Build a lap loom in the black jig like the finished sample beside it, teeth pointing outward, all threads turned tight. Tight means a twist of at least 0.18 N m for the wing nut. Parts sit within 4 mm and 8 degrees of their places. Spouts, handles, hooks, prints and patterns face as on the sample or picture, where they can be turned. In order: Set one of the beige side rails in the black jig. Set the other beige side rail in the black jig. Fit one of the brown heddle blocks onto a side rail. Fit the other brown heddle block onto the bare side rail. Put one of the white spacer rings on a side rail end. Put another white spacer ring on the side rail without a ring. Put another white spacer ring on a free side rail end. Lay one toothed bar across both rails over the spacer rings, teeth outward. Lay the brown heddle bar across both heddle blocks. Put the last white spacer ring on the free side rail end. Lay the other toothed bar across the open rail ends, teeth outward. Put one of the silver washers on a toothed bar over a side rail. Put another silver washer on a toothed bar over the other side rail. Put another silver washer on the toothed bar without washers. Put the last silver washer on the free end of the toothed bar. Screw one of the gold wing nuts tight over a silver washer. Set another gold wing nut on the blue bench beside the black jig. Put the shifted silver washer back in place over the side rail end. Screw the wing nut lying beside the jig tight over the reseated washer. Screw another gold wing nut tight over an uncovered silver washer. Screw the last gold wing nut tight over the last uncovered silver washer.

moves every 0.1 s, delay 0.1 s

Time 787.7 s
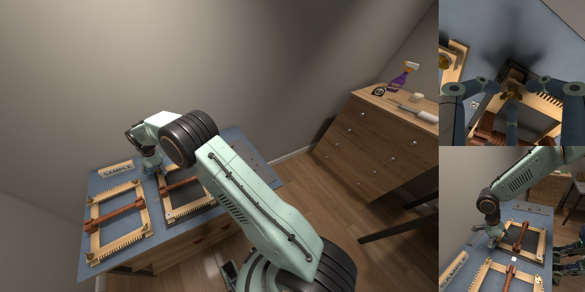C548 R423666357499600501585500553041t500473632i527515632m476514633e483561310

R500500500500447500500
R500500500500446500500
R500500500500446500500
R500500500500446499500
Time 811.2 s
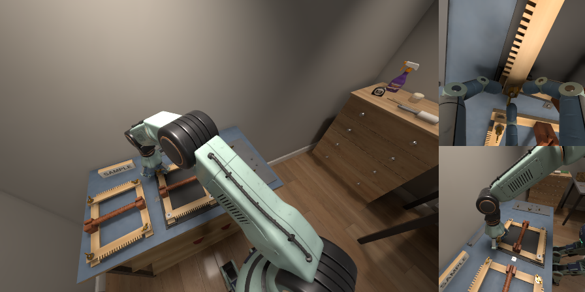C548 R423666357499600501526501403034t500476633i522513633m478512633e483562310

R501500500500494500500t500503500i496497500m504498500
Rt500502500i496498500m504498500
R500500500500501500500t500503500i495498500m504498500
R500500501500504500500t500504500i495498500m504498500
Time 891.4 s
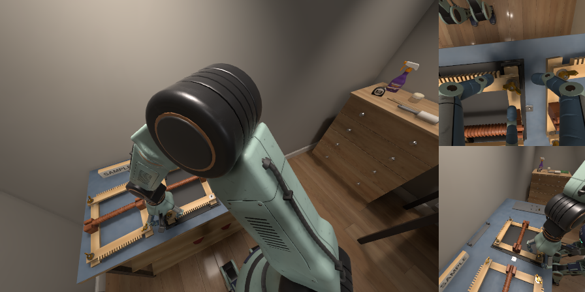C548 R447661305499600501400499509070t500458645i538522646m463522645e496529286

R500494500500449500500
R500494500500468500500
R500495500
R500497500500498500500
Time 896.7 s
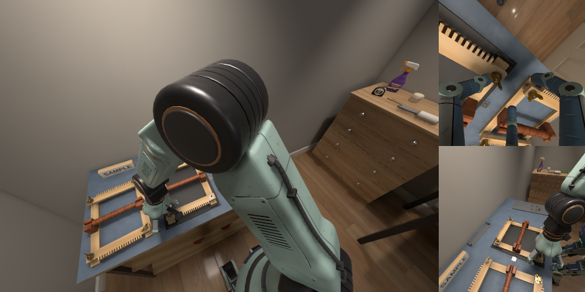C548 R442660300485598490419482444071t500455646i538521646m463522645e498529287

R496500486
R491500489t500502499
R488501494t500504499
R486501500t500506499
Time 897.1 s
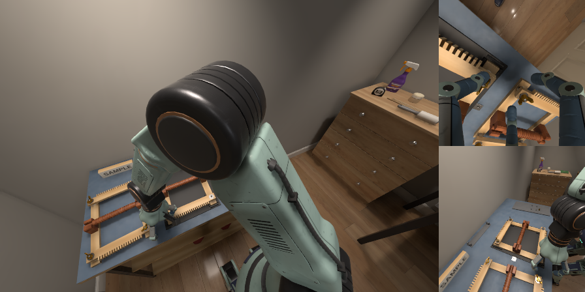C548 R439661295485598490419482444075t500451646i538521646m463522645e497528284

R486500505t500507499
R488499510t500507499
R491499515t500506500
R498500516t500503500
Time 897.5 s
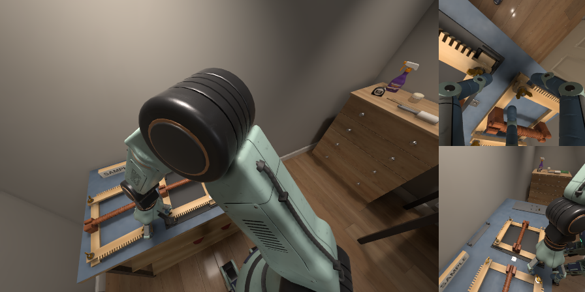C548 R435661297485598490419482445070t500457645i538521646m463522645e495530285

R503500515
R509501511
R513501508t500496501
R515500502t500494501
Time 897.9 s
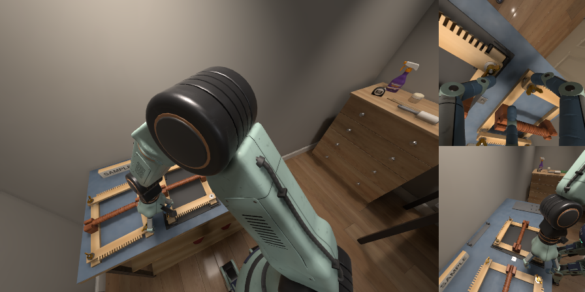C548 R437661302485598490419482444066t500463644i538521646m463522645e496531287

R515500496t500493501
R512501490t500493501
R507501487t500494501
R502500486
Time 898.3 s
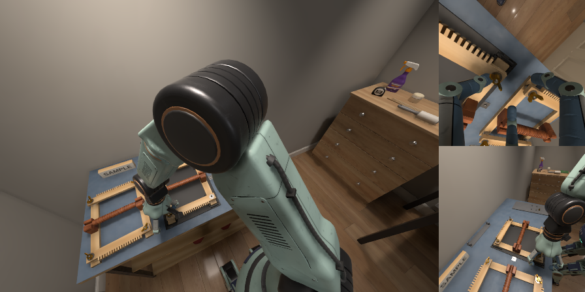C548 R442661300485598490419482444071t500456646i538521646m463522645e498529287

R496500487
R491500489t500502500
R488500493t500504500
R492500497t500505499
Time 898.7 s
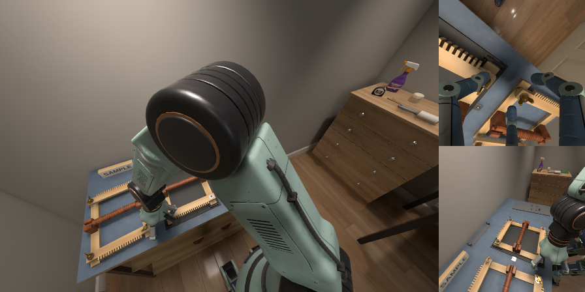C548 R440661295485598490419482444074t500451646i538521646m463522645e497529285

R496499499t500506499
R500495500t500507499
R502490500500500500500t500507499
R505489503501500498500t500507499
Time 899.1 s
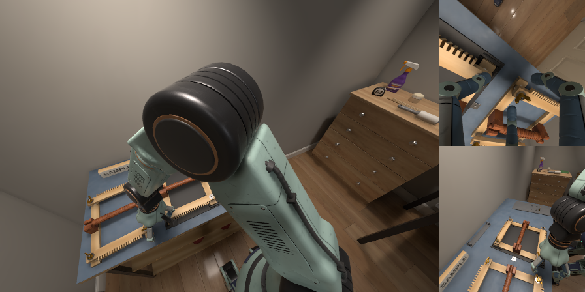C548 R439659294485598490419482444072t500455646i538521646m463522645e497529284

R508493508503500497500
R512498516505500494500t500501500
R515501522506500491500t500498501
R513502520505500492500t500497501
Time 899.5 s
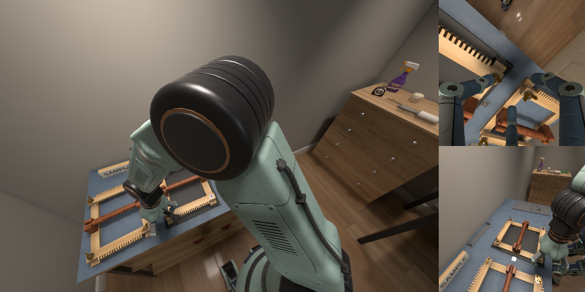C548 R443657299492600495418490444068t500460645i538521646m463522645e499527283

R510502515504500494500
R506501508503500496500
hold
R500500500
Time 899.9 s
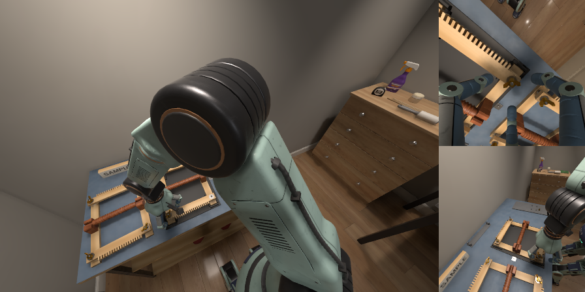C548 R447658305499600500418500443070t500457646i538521646m463522645e498528285

hold
R500501500t500504495i495498494m505497494
R500503500500498500500t500504494
R500506500500496500500t500504494i496498494m504498494
R500508500500496500500t500505494i496498494m503498494
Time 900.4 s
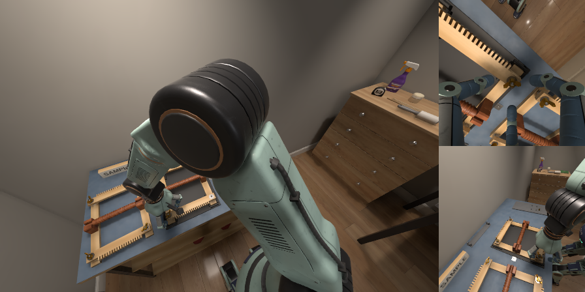C548 R447658305500600500418500442061t500461642i533519641m467519641e498528285

R500508499500496500500i496498494m504498494
R500507499500496500500t500503497i496497494m504498495
R500507500500496501500t500501498i496497497m504497497
R500508500500496501500t500501498i496497499m504497499
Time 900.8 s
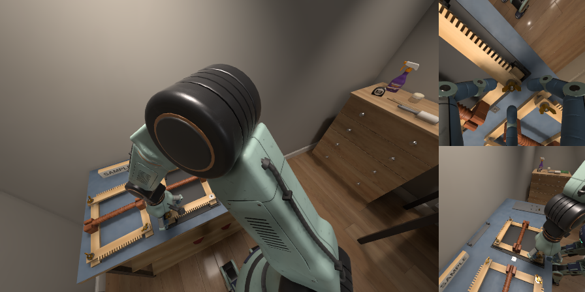C548 R447662305500600500422500438051t500466636i529517634m472517634e496530286

R500508500500496500500t500502497i496498499m504498499
R500507500500496500500t500504498i495497500m505497500
R500506500500496500500t500504499i495497500m505497500
R500504500t500504500i496497500m504497500
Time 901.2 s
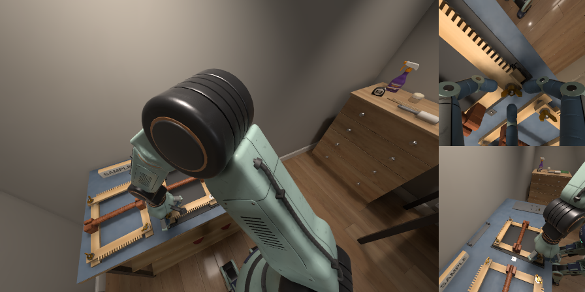C548 R447665305499600500426499433043t500468633i524514633m476514633e494531287

R500502500500499500500i495497500m505497500
Rt500505500i495497500m505498500
Rt500506500i495498500m505498500
Ri495498500m505497500
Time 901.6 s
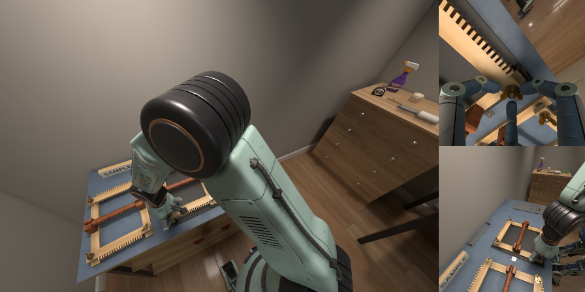C548 R447666305499600500428500431031t500472633i519510633m481510633e494532287

Rt500505500i495497500m505497500
R500500500500501500500t500505500i495497500m505497500
Rt500505499i495497499m505497499
Rt500505499i500500499m505497499
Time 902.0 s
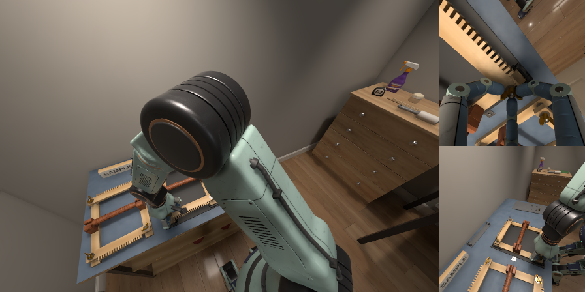C548 R447666305499600500427500431018t500479633i513507633m487508633e494532287

Rt500505499i501501499m500500499
R500500500500501500500t500505500
Rt500505500
R500500500500501500500t500500499i499500500m501499500
